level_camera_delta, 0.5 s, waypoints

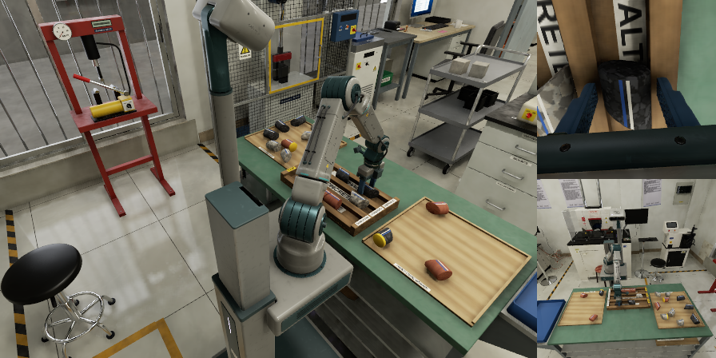R 403 834 1031, 0 100 0, 81 0 59, 60. Base. Camera 886, -1 60 80, 100 1 0

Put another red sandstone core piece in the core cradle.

R522459490500491500500
